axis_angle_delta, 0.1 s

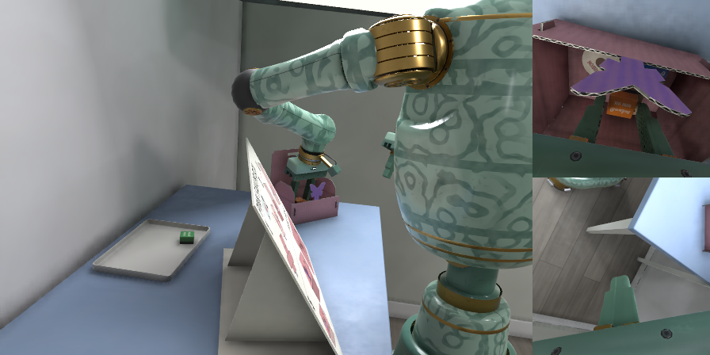R 477 -219 80, -2 42 -91, -3 91 42, 0. L 476 118 49, 26 2 -97, -4 100 1, 39. Base. Camera -517 836 467, 82 -50 -29, -51 -86 5

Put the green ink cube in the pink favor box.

right position: 0.0 0.0 0.0; gripper: 0.0
left position: 0.0 0.0 0.6
base: 0.0 0.0 0.0
